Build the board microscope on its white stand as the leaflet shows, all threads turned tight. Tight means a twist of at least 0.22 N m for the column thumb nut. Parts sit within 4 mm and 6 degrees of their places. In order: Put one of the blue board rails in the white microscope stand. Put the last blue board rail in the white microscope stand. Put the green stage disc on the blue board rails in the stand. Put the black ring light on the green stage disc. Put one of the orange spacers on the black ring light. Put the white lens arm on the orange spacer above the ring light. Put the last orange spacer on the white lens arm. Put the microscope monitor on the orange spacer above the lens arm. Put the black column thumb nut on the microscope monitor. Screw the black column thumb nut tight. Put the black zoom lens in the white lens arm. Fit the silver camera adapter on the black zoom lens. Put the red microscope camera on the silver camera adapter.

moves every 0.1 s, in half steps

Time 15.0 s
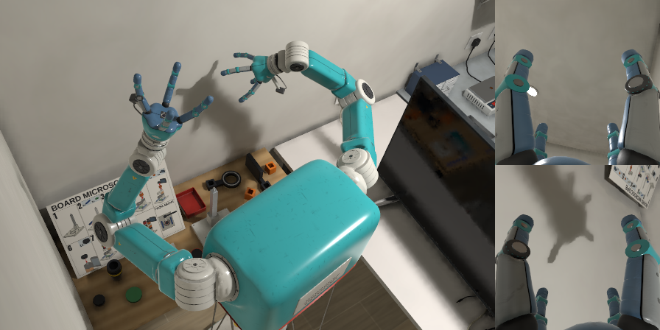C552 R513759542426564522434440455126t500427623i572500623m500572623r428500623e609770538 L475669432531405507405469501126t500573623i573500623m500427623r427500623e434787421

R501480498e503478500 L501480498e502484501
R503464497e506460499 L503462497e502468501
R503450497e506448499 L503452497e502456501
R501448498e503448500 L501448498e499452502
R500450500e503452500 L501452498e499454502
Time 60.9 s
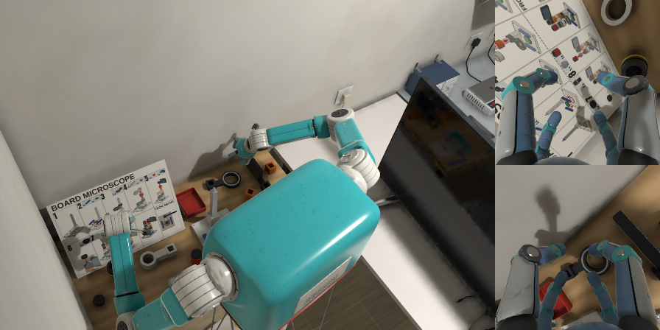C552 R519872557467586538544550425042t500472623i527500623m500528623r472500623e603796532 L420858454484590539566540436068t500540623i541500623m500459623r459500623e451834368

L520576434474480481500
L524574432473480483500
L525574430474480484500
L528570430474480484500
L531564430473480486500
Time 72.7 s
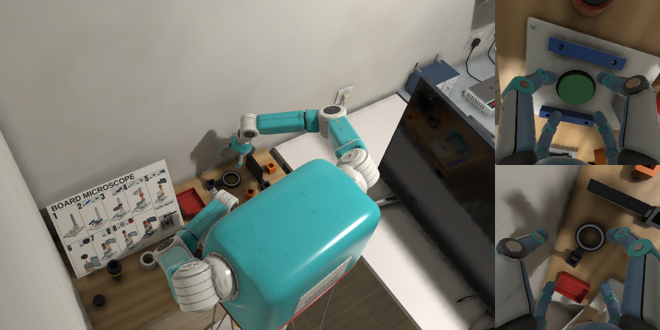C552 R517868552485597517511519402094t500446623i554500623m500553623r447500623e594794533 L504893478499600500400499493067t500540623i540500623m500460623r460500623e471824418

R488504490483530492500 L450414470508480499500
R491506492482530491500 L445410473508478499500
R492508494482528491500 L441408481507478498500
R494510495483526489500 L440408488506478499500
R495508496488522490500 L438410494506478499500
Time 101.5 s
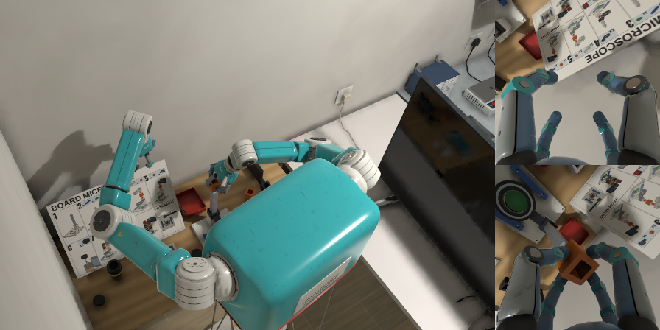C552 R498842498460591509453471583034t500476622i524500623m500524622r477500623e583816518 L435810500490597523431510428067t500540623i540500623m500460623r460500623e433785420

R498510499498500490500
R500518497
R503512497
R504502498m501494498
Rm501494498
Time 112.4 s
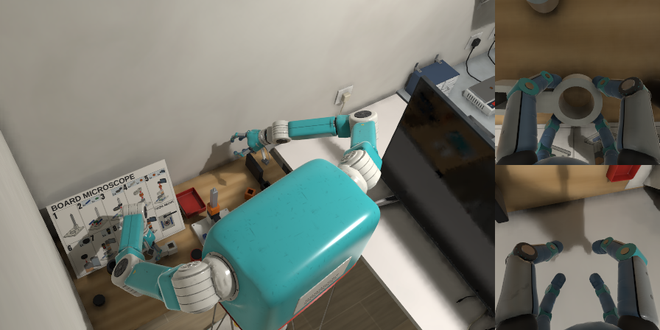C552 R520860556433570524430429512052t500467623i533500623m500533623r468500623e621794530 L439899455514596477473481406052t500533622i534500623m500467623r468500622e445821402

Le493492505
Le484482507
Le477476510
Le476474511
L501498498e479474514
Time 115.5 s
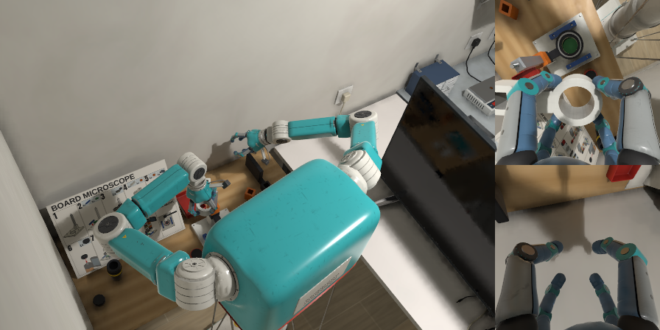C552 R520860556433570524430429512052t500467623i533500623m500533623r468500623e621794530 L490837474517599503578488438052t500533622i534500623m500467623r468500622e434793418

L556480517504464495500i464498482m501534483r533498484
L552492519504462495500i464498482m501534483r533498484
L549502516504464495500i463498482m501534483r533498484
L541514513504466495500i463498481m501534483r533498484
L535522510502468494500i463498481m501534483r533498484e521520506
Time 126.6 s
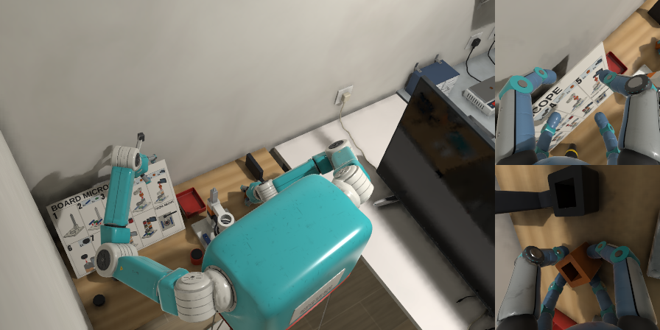C552 R534904531477583551460539417035t500477623i525500623m500525623r475500622e608827524 L435828500506587549582468547071t500543623i542500623m500458623r457500623e432817411

Rt500505499i493500498m500492498r505500499
Rt500504499i494500498m500494498r503500499
Rr504500499
R501488498
R501472498500498500500
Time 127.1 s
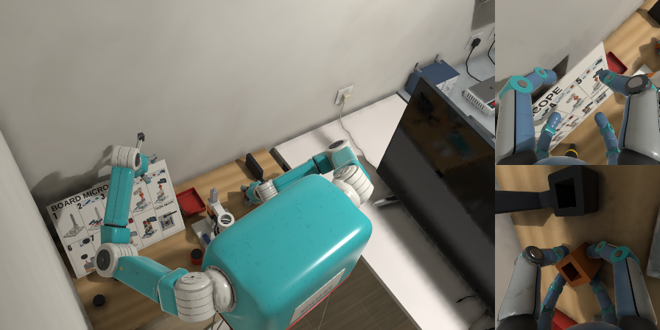C552 R534903531477583551460539417035t500476623i524500623m500525623r475500623e608827525 L435828500506587549582468547071t500543623i542500623m500458623r457500623e432817411

R498450490498492499500
R490430474499484494500i496500499
R483418463499476492500
R479412460499472492500
R477410461499470492500
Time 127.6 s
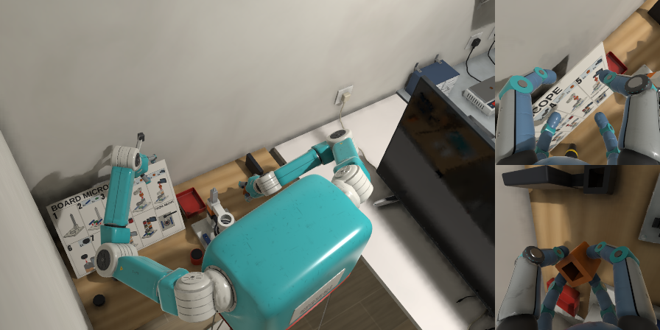C552 R532888525474585546474540412035t500477623i524500623m500525623r475500623e608818530 L435828500506587549582468547071t500543623i542500623m500458623r457500623e432817411

R477410461499470492500
R475408464501470493500
R472408467499470494500
R470410471498470496500
R467410471498470499500
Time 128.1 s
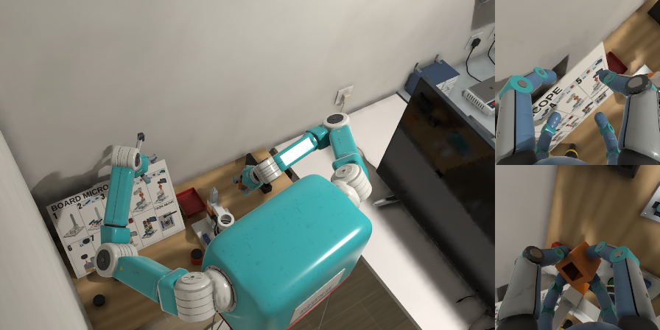C552 R523861515466587536506540409035t500477623i524500623m500525623r475500623e601805536 L435828500506587549582468547071t500543623i542500623m500458623r457500623e432817411

R463412470500470500500
R458414469499468502500
R450422467497468503500
R442432464496468505500
R436454459494470508500
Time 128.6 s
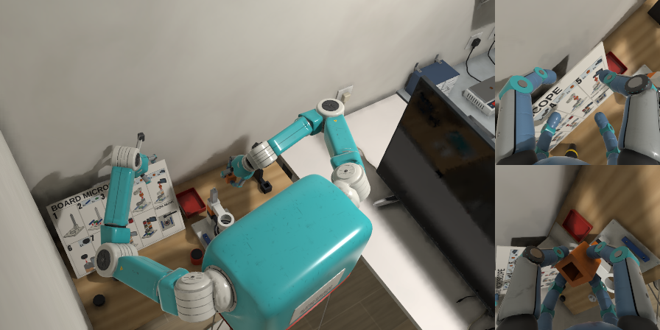C552 R510840506456587523532539414035t500477623i524500623m500525623r475500623e591792538 L435828500506587549582468547071t500543623i542500623m500458623r457500623e432817411

R433482456494474511500
R446508465495482509500
R471522479496490505500m500495499r505501498
R492522491497496503500
R500510497
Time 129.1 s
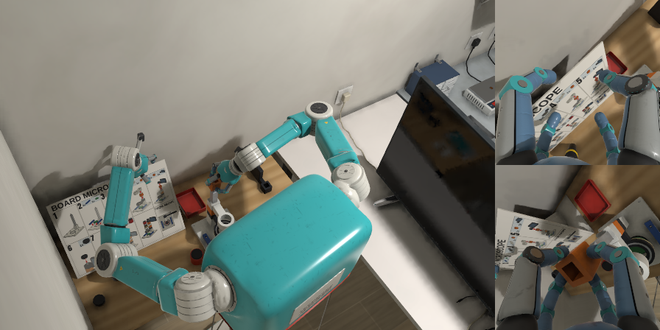C552 R498841499448584512542538417035t500477623i524500623m500525623r475500622e583796537 L434828500506587549582468547071t500543623i542500623m500458623r457500623e432817411

hold
hold
R500498500499500494500
R502500501497500487500
R502500501497500485500
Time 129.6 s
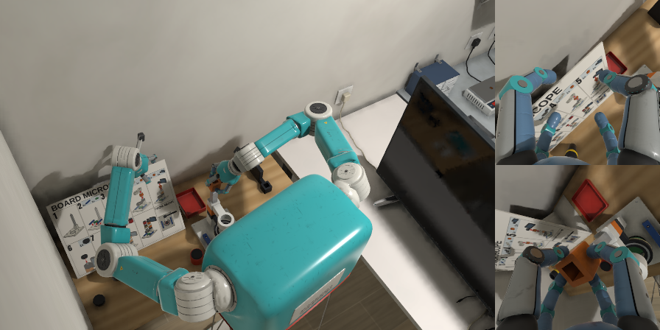C552 R498842499451587511543535417035t500477623i524500623m500525623r476500622e582795537 L435828500506587549582468547071t500543623i542500623m500458623r457500623e432817411

R502504501497500485500
R500514500498500490500
R500522500
R501516498
R501502498
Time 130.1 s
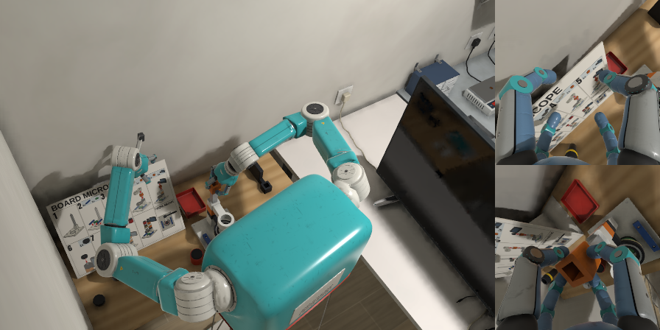C552 R498846499458590510546530416035t500477623i524500623m500525623r476500622e579796536 L435828500506587549582468547071t500543623i542500623m500458623r457500623e432817411

hold
hold
R501498498
R501502498
R501506498
R501508498
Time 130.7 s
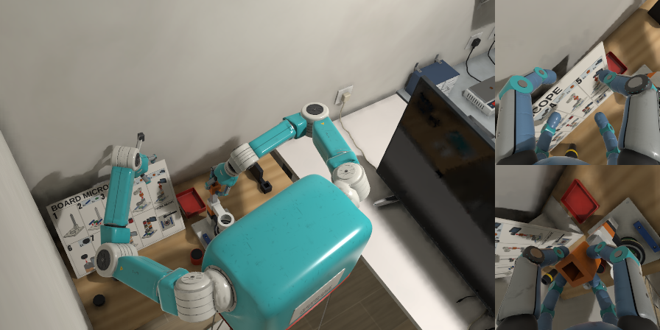C552 R498847499458590510546531416035t500477623i524500623m500525623r476500622e580796536 L434828500506587549582468547071t500543623i542500623m500458623r457500623e432817411

R501508498
R501508498
R503510500501502498500i494500498m500494498r504500499
R502510501t500505498m500493498r505500499
R500506500t500504499i495500499m500494498r504500499
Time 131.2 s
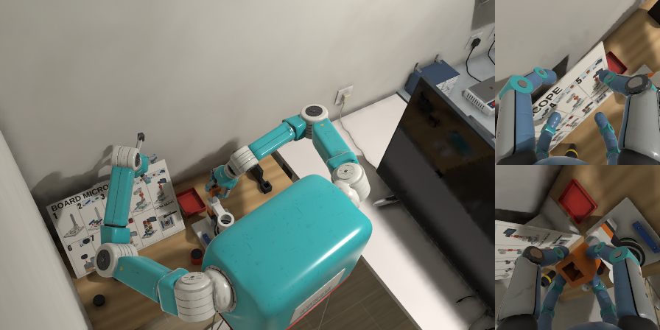C552 R499850499459590510545530416035t500477623i523500622m500525623r475500622e579798536 L434828500506587549582468547071t500543623i542500623m500458623r457500623e432817411

R500502500500500500500m500493498r505500499
Rt500504498i494500498m500492497r506500498
Rt500503498i495500498m500494498r504500499
Rt500504498
R500504500i494500498m500492497r505500498
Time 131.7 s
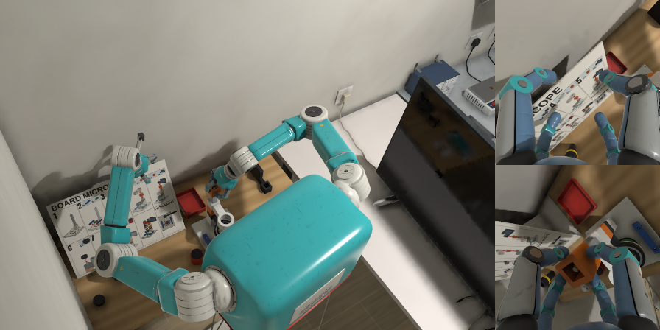C552 R498851499459591510545530416035t500477623i523500623m500525623r475500623e579798536 L435828500506587549582468547071t500543623i542500623m500458623r457500623e432817411

R501520498504500498500t500505499i493500498m500491497r506500498
R501536498t500505498
R501546498503500500500t500504499i494500498m500493498r505500499
R501544498t500503499i496500499m500494499r504500499
R501530498
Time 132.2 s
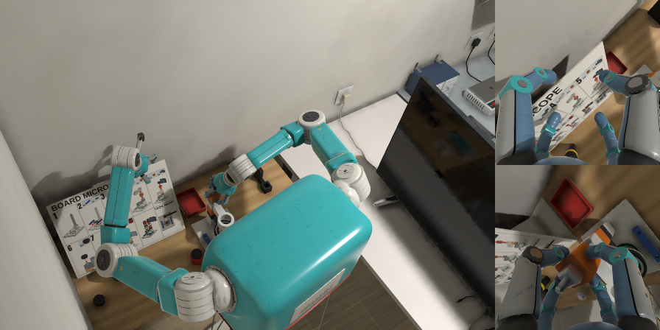C552 R498860499459591512546531417035t500477623i523500623m500525623r475500623e579804534 L435828500506587549582468547071t500543623i542500623m500458623r457500623e432817411

R501516498m500494498
hold
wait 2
Rt500502499i498500499m500497499r502500499
Rt500499500i499500500m500500501r501500500
Rt500498500i502500500m500501500r498500500
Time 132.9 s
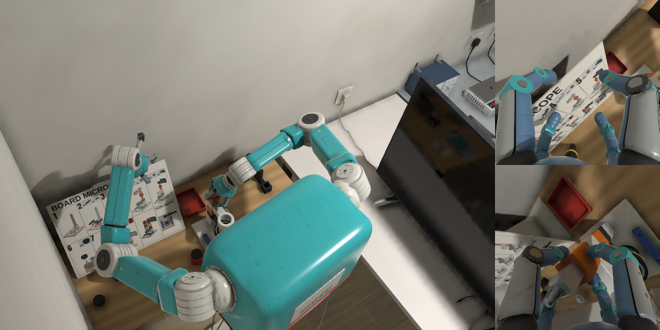C552 R499863499459591512546532417037t500476623i524500623m500526624r475500623e579805534 L435828500506587549582468547071t500543623i542500623m500458623r457500623e432817411

Rt500497500i503500500m500503500r497500500
Rt500496500i504500500m500504500r496500500
R501498498t500493500i507500500m500507500r493500500
Rt500494500m500505500r495500500
R501498498i505500500
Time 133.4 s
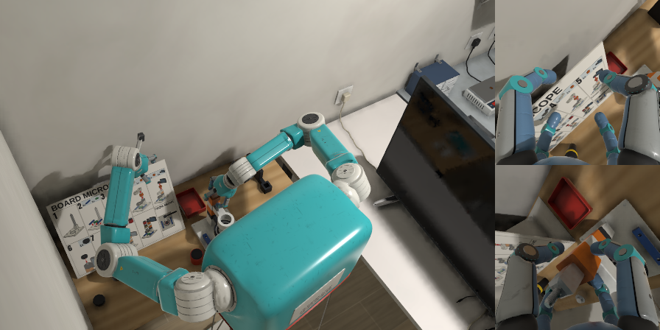C552 R499863499459591512546532417050t500469623i531500623m500532624r468500623e579805534 L435828500506587549582468547071t500543623i542500623m500458623r457500623e432817411

Rt500498500
hold
R501486498
R501466498
R503444505497504500500
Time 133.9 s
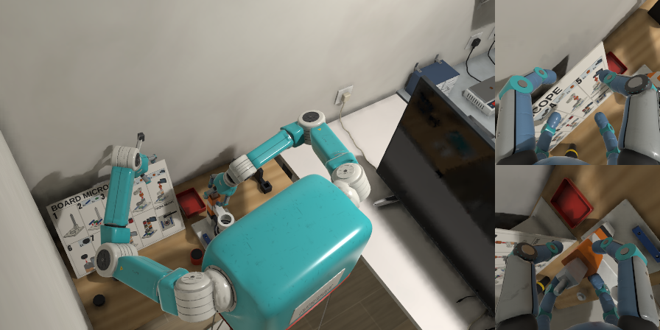C552 R499858499459591512545531417052t500467623i533500623m500533624r468500623e579803534 L434828500506587549582468547071t500543623i542500623m500458623r457500623e432817411

R508422519491510498500
R518418535485518496500t500501500i498500500m500497499r502500500
R530428552481524492500t500505499i492500499m500491498r507500499
R540452568480526489500t500501500i498500500m500498500r501500500
R550480579483526483500t500505499i494500499m500494499r506500499
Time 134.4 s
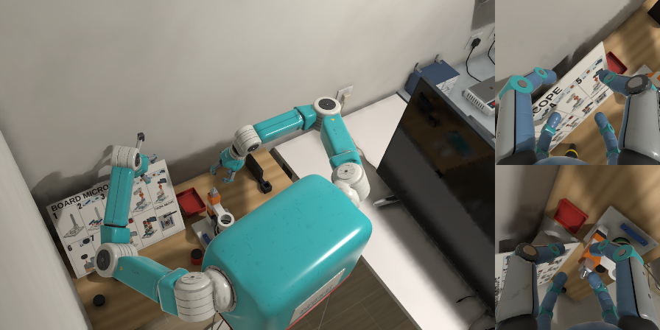C552 R506842513468594505529515406045t500470623i529500623m500528623r471500622e588791538 L435828500506587549582468547071t500543623i542500623m500458623r457500623e432817411

R557508582485524480500t500501501i500500501m500501501r500500501
R557528579488520480500t500503499i495500499m500496499r504500499
R557542576492520481500t500499501i501500501m500502501r499500501
R555552572494520482500
R553558568495520483500
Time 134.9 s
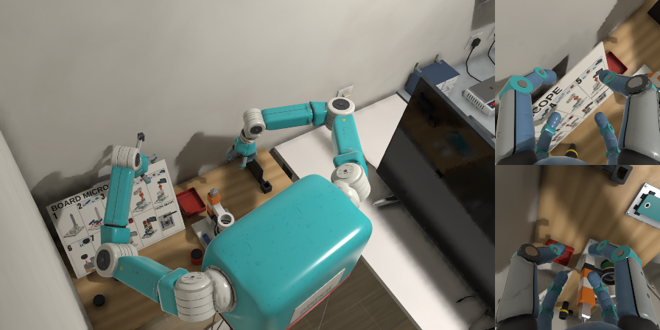C552 R521853534486599501511502401044t500471623i527500623m500528623r472500623e600791539 L435828500506587549582468547071t500543623i542500623m500458623r457500623e432817411

R551562567497522485500i502500500m500501500
R550564566497522487500
R549564563499524489500
R548564562499526489500
R545562559499528492500
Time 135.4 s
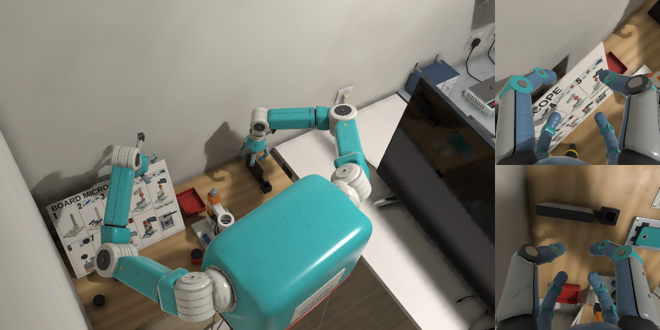C552 R535871552498600500488500401044t500471624i529500623m500529623r472500623e604797538 L435828500506587549582468547071t500543623i542500623m500458623r457500623e432817411

R537554550499524494500
R528538535501516496500
R516520521501510498500
R508506506
hold
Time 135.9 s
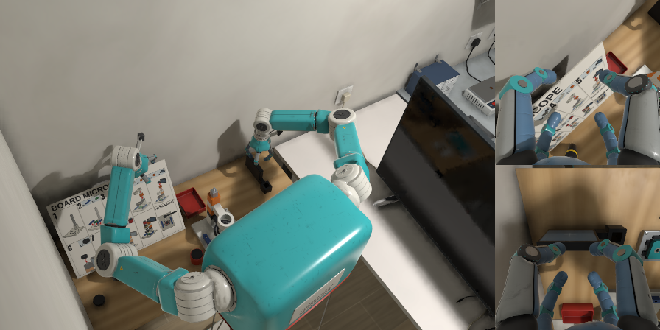C552 R540879559500600500477500403044t500471624i529500623m500529623r472500623e605802537 L435828500506587549582468547071t500543623i542500623m500458623r457500623e432817411

hold
R500514500
R500536500
R501556498
R504564498
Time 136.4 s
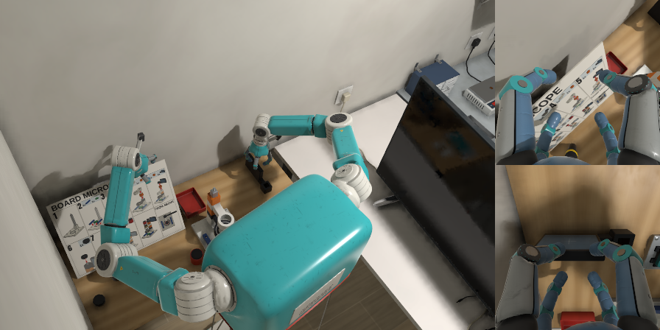C552 R540888559500600500477500403045t500471624i529500623m500529623r472500623e603806536 L434828500506587549582468547071t500543623i542500623m500458623r457500623e432817411

R503552497
R501534498e485514496
R500516500
hold
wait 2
Rt500506500i495500500m500495500r505500500
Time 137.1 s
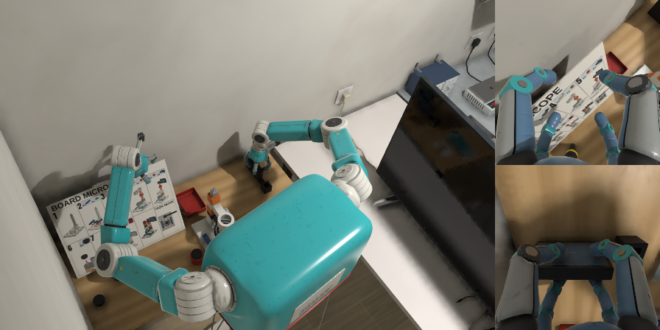C552 R540895559500600500477500403045t500471624i529500623m500529623r472500623e600810534 L435828500506587549582468547071t500543623i542500623m500458623r457500623e432816411

hold
Rt500506500i495500500m500495500r506500500
Rt500506500i495500500m500495500r506500500
Rt500506500i495500500m500495500r506500500
Rt500506500i495500500m500495500r506500500
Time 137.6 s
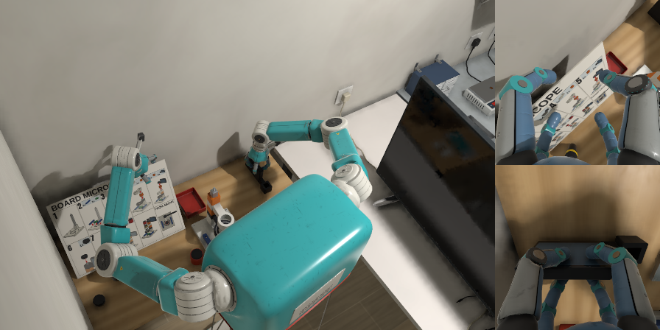C552 R540895559500600500477500403029t500480624i522500623m500522623r479500624e600810534 L435828500506587549582468547071t500543623i542500623m500458623r457500623e432816411

Rt500501500i494500500m500495500r501500500
Rt500500499i494500500m500499500r500500499
Rt500508496i492500496m500491496r511500495
Rt500518491i480500488m500479488r524500487
R501498498t500525486i470500479m500468479r534500478
Rt500525485i468500477m500467477r535500476
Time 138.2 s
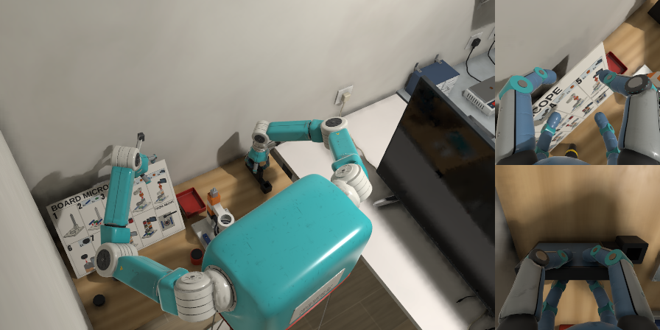C552 R540895559500600500477500403023t500483623i518500622m500519622r481500623e600810534 L434828500506587549582468547071t500543623i542500623m500458623r457500623e432816411

Ri469500478m500468478
hold
Rr534500477
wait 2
R500476497
R499452494500504500500
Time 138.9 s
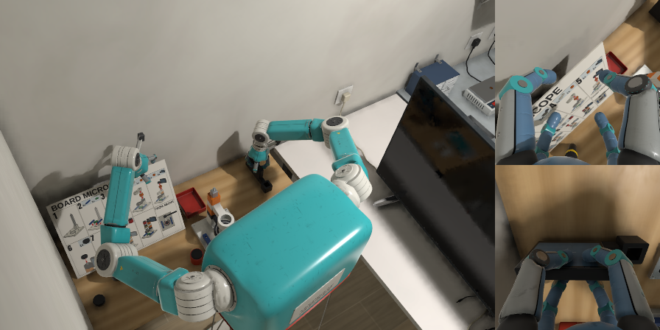C552 R540892559500600500477500403022t500483623i517500622m500519622r481500623e601809534 L434828500506587549582468547071t500543623i542500623m500458623r457500623e432816411

R493430484500516500500
R487420472502528501500
R483412463500534503500
R483412458499536502500
R480410455499536502500
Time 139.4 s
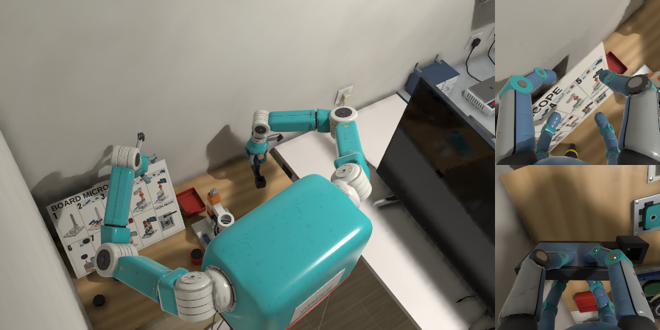C552 R536871550499600501451500413022t500483623i517500622m500519622r482500623e605800537 L435828500506587549582468547071t500543623i542500623m500458623r457500623e432816411

R476410453499538502500
R475412449499538502500
R474414446499538502500
R473416445499538502500e479466506
R471418446500536500500
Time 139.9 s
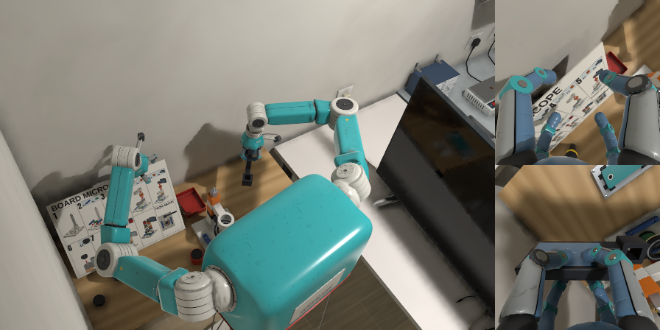C552 R528848536497600501423499436022t500483623i517500622m500519622r482500623e603791539 L435828500506587549582468547071t500543623i542500623m500458623r457500623e432816411

R471424446498536499500
R473430445497538500500m499468478
R474436446498538499500m499468478
R475442449500538500500m499468478
R476452450500538500500m499468478
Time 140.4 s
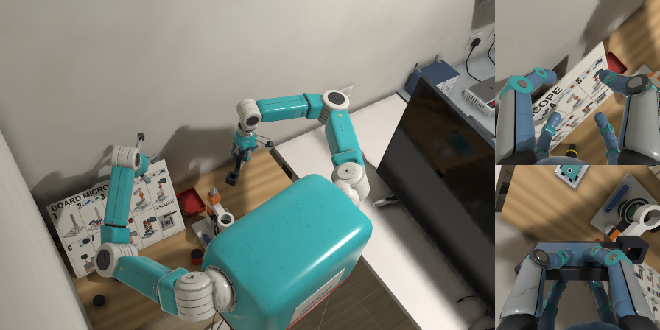C552 R521831522498600502406499466022t500483623i517500622m500519622r482500623e593784539 L434828500506587549582468547071t500543623i542500623m500458623r457500623e432816411

R480460455498538499500m498468478
R481470459498536499500t500523486m498468478
R485480462498536499500m498468478
R486490466498538499500m498468478
R491500472501538498500m498468478
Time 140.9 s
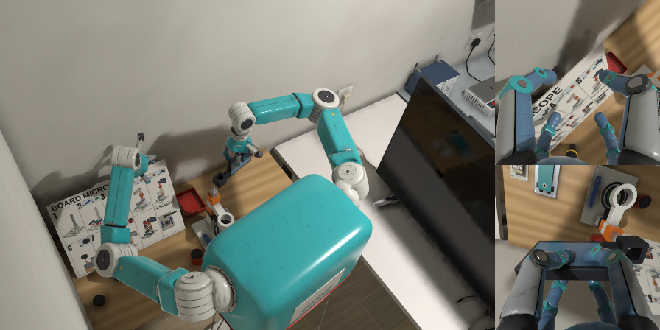C552 R516826512501600501400501501022t500483623i517500622m500519622r482500623e583782538 L434828500506587549582468547071t500543623i542500623m500458623r457500623e432816411

R495510478501536498500m498468478
R495516483500532500500m498468478
R499524489500522500500m498468478
R501528493500512500500m498468478
R503518497m498468478
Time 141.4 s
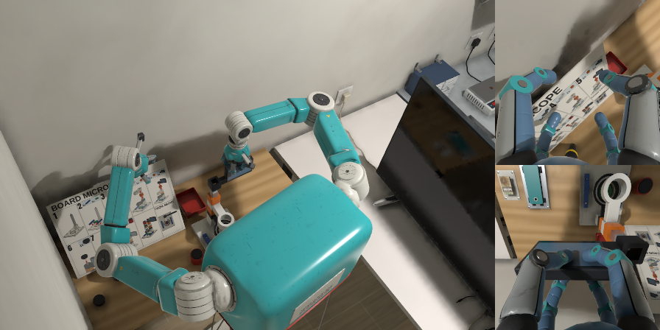C552 R515833509502600501403501523022t500483623i517500622m500519622r482500623e580785538 L434828500506587549582468547071t500543623i542500623m500458623r457500623e432816411

R501504498m498468478
Rm498468478
Rm498468478
Rm498468478
R501502498501500498500m498468478
R501510498503498500500m498468478
R501514498m498468478
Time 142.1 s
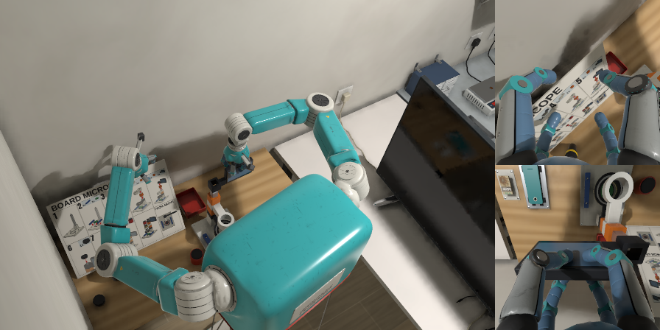C552 R515835509502600502402501522022t500483623i517500622m500519622r482500623e580787537 L434828500506587549582468547071t500543623i542500623m500458623r457500623e432816411

R503514497m498468478
R503508497t499523486m498468478
Rt499523486m497468478
Rt499523486m497468478
Rt499523486m497468478
hold
R501500498
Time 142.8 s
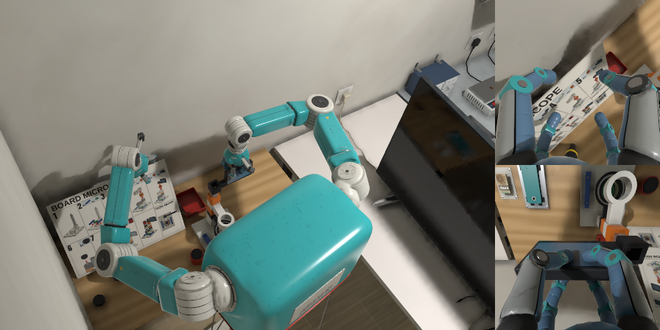C552 R515837509502600502402501522022t500483623i517500622m500519622r482500623e580788537 L435828500506587549582468547071t500543623i542500623m500458623r457500623e432816411

R501504498
R501506498
R501506498
R501506498
R501506498
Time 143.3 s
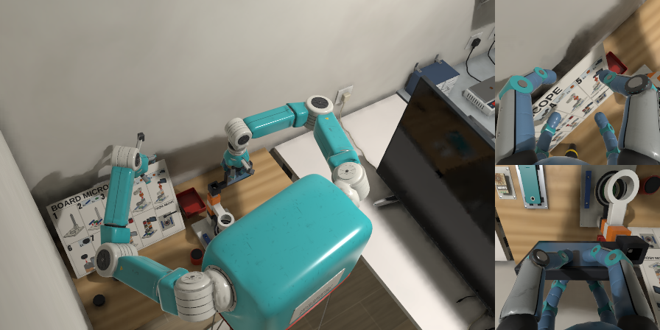C552 R515839509502600502402501522022t500483623i517500622m500519622r482500623e581789537 L434828500506587549582468547071t500543623i542500623m500458623r457500623e432816411

R501506498
R501506498
hold
hold
hold
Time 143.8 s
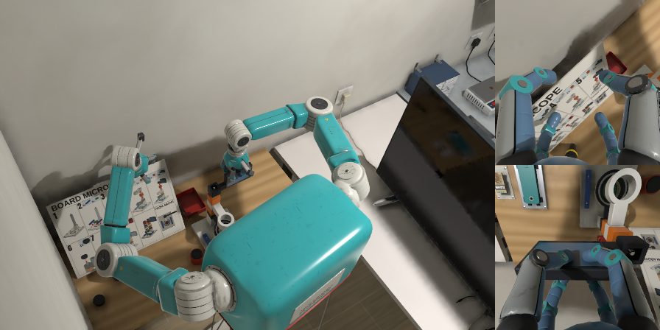C552 R515841509502600502402501522022t500483623i517500622m500519622r482500623e581790537 L434828500506587549582468547071t500543623i542500623m500458623r457500623e432816411

R503500497501500498500
R503510497501502498500
R503514497
R501512498
R501506498
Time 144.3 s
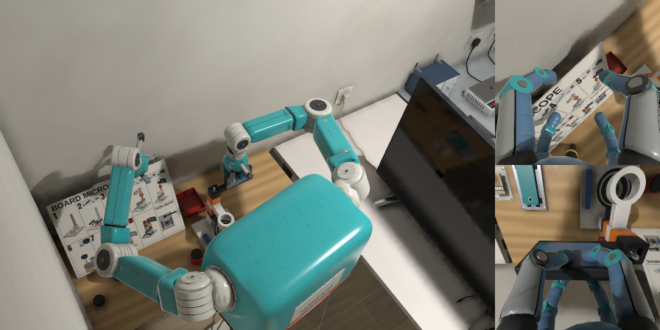C552 R515845509502600503403502523022t500483623i517500622m500519622r482500623e580792537 L434828500506587549582468547071t500543623i542500623m500458623r457500623e432816411

R501502498
hold
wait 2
Rt500513493i483500491m500482491r519500490
Rt500501500i499500500m500499500r501500500
Rt500498500i501500500m500501500r499500500
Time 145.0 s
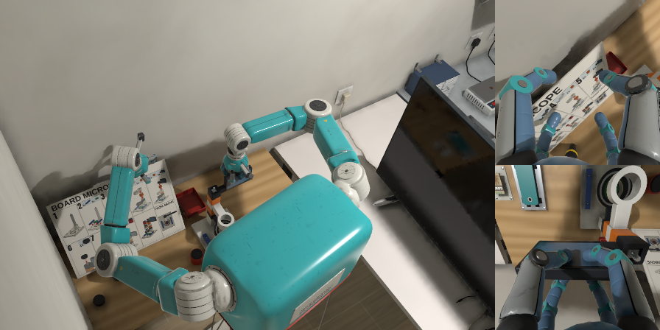C552 R515845509502600503403502523023t500482623i518500623m500519623r481500623e580792537 L434828500506587549582468547071t500543623i542500623m500458623r457500623e432816411

Rt500498500i503500500m500503500r498500500
Rt500497499i503500499m500503499r497500499
Rt500492499i508500499m500508499r493500499
Rt500490499i510500500m500509500r491500499
Rt500492500i507500501m500506501r494500500
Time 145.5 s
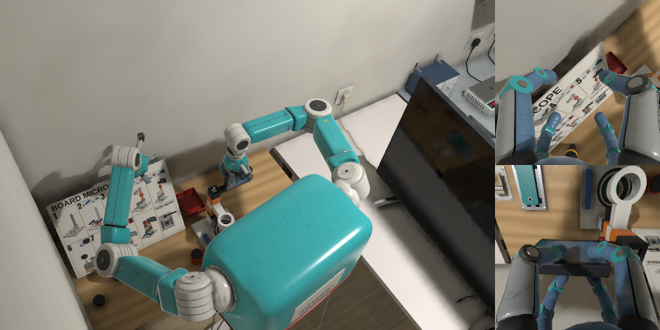C552 R515845509502600503403502522042t500472622i527500622m500528622r473500623e580792537 L435828500506587549582468547071t500543623i542500623m500458623r457500623e432816411

Rt500497501m500502501
hold
R501488498
R501470498t500501500
R504448501503500503500
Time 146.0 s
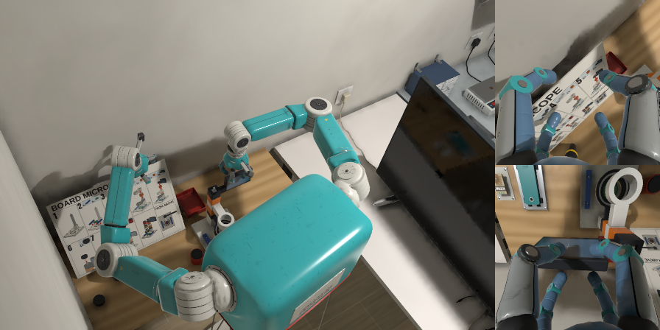C552 R515841509502600503403501522044t500471623i529500623m500529623r471500623e580791537 L434828500506587549582468547071t500543623i542500623m500458623r457500623e432816411

R512428504509502508500
R519430518514502514500
R522446536519500521500
R524466553524500524500
R525482564526500526500
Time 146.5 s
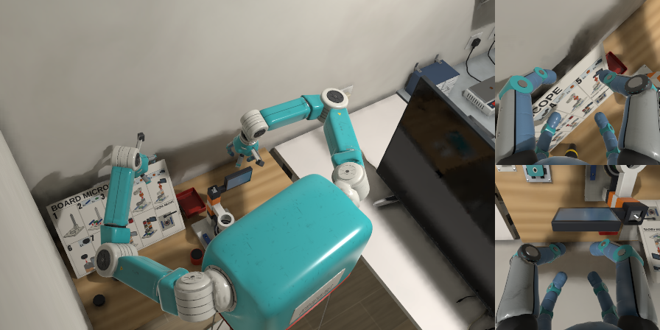C552 R520827519485597520404481522044t500471623i529500623m500529623r471500623e591782539 L435828500506587549582468547071t500543623i542500623m500458623r457500623e432816411

R522496572527498524500
R519506575527498524500
R518516576527498524500
R519524575527498524500
R518532566526498521500
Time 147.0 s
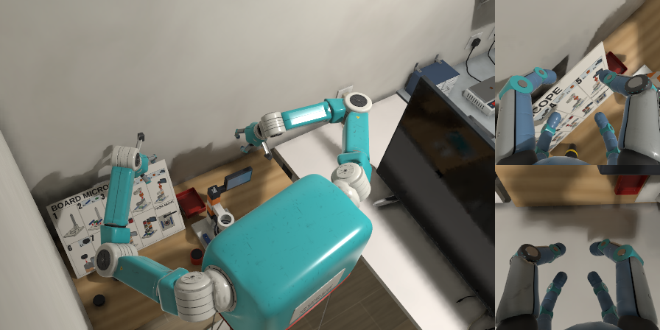C552 R524831540464583542411455512044t500471623i529500623m500529623r471500623e612784538 L435828500506587549582468547071t500543623i542500623m500458623r457500623e432816411

R516540554528500520500
R512540536523502516500
R511534519516502513500
R508520506511500509500
hold
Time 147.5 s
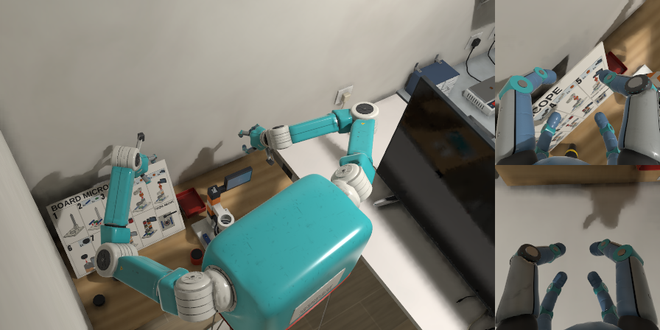C552 R527840548455571554417444504044t500471623i529500623m500529623r471500623e621792535 L435828500506587549582468547071t500543623i542500623m500458623r457500623e432816411

R501498498
hold
hold
R501494498 L501494498
R501484498e500500497 L501482498503500500500e507496503
R501470498e501496496 L501468498e513486506
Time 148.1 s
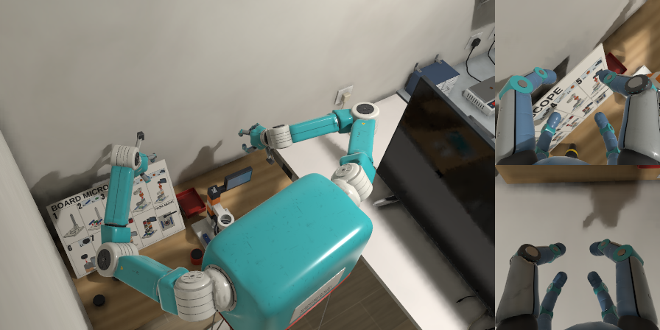C552 R527838548455571554417444504044t500471623i529500623m500529623r471500623e621792535 L434825500506587550582468547071t500543623i542500623m500458623r457500623e433816411

R501458498e502490494 L501456498e515474507
R501448498e502482494 L501448498e514466511
R501446498e501476496 L501446498e512464510
R501452498e501476496 L501452498e509464508
R501458498e501476496 L501458498e509466505
